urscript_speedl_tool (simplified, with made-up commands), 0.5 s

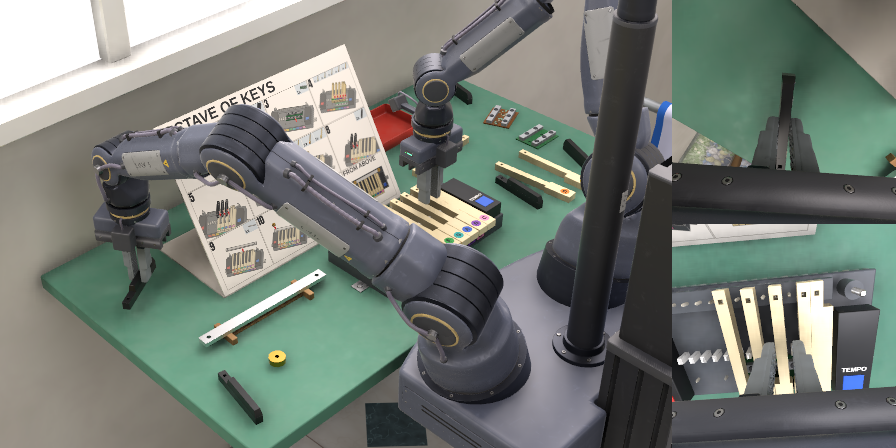R 145 1048 1524, 0 100 0, 72 0 69, 16. L -341 1081 1354, -1 100 1, 97 1 -24, 11. Base. Camera 1132, -1 59 81, 100 2 0

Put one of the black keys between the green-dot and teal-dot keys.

right: speedl(in_tool([-0.007, 0.248, -0.029, 0.00, 0.01, 0.37]), a=5)
right: rq_move(198)
left: speedl(in_tool([-0.040, 0.166, -0.073, 0.00, -0.05, 1.11]), a=5)
left: rq_move(255)
set_base([0.000, 0.000, 0.000])
